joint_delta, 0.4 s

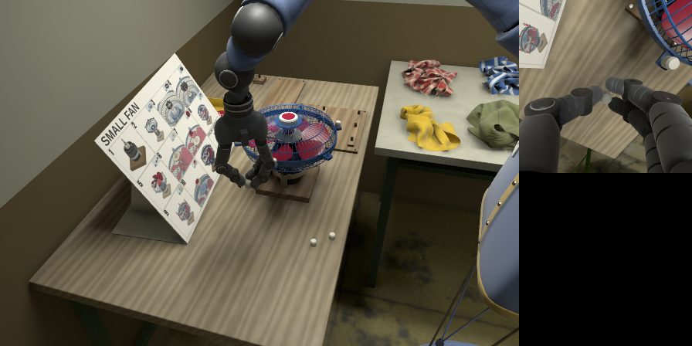R joints 129 6 -121 105 -56 32 -28, 679 107 163, -2 -1 -100, -81 -58 2, 4, tips 0 -14 175, 15 9 176, -15 15 178. Torso joints 621. Base. Camera 316 779 782, 35 -70 -62, -91 -41 -4

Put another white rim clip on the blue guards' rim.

R564575487534471554466496t500504498i500500500m500494498 B500500500
